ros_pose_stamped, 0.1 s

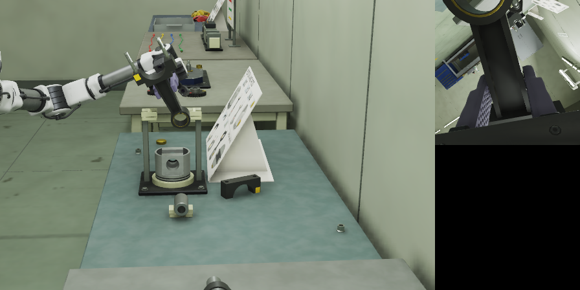R 693 90 299, 1 -98 -22, 91 -8 41, 35. Base. Camera 721 -1473 641, 6 95 -30, 100 -7 0
pose: {position: {x: 0.6929, y: 0.0904, z: 0.2990}, orientation: {x: 0.656, y: 0.422, z: -0.334, w: 0.530}}
gripper: {position: 0.0353}
base: {forward: 0.0000, left: 0.0000, turn_left: 0.000}

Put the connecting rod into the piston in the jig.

pose: {position: {x: 0.6945, y: 0.1155, z: 0.2912}, orientation: {x: 0.601, y: 0.456, z: -0.393, w: 0.526}}
gripper: {position: 0.0005}
base: {forward: -0.0001, left: 0.0001, turn_left: 0.000}
